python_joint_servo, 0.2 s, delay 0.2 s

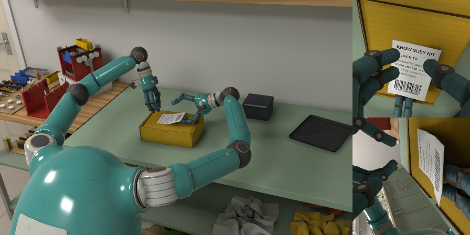R joints 100 53 -41 67 -45 79 -65, 607 -47 130, -16 91 -37, 7 -37 -93, 65, tips 0 -42 146, 12 40 147, -12 41 146. L joints 125 46 -57 66 -77 102 64, 601 57 133, -5 -29 -96, 98 19 -10, 26, tips 0 22 145, 12 -21 146, -12 -21 147. Torso joints 327. Base. Camera -698 -751 942, 76 42 -49, 45 -89 -7
right.servo_j([1.746, 0.931, -0.721, 1.169, -0.791, 1.376, -1.143])
right.gripper.move(0.065)
right.move_thumb(0.000, -0.042, 0.146)
right.move_index(0.012, 0.040, 0.147)
right.move_middle(-0.012, 0.041, 0.146)
left.servo_j([2.176, 0.810, -0.997, 1.146, -1.342, 1.777, 1.117])
left.gripper.move(0.026)
left.move_thumb(0.000, 0.022, 0.145)
left.move_index(0.012, -0.021, 0.146)
left.move_middle(-0.012, -0.021, 0.147)
torso.move(0.327)
base.move(0.000, 0.000, 0.000)

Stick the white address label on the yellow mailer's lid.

right.servo_j([1.746, 0.931, -0.722, 1.168, -0.792, 1.377, -1.143])
right.gripper.move(0.066)
right.move_index(0.012, 0.041, 0.147)
left.servo_j([2.128, 0.758, -1.020, 1.163, -1.378, 1.701, 1.142])
left.move_thumb(0.000, 0.023, 0.145)
left.move_index(0.012, -0.021, 0.147)
